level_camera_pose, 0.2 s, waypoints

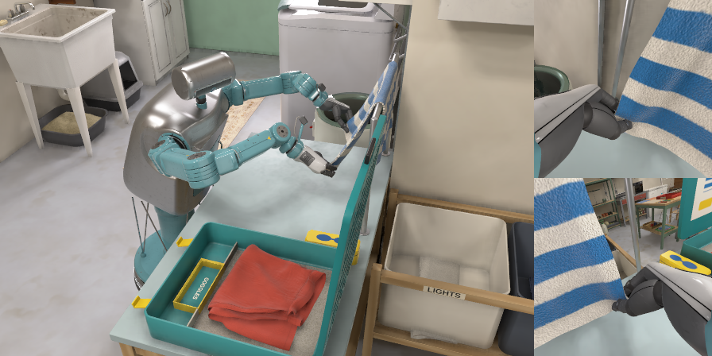R 178 954 1401, 61 64 47, 46 20 -87, 0, tips 16 40 125, 21 51 126, 7 49 125. L 259 950 1643, 24 65 -72, -86 -19 -47, 0, tips 17 -45 122, 22 -56 126, 4 -52 124. Base. Camera 1893, -2 57 82, 100 4 0
R545738600561564547546520413000t500500500i500500500m500500500 L565737661524565428414481453000t500500500i500500500m500500500 B500500500

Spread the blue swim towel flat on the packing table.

R541740601559565548545522414000t504539479i497474486m498488493 L562740662523567429414479453000t503472485i497524488m501508496
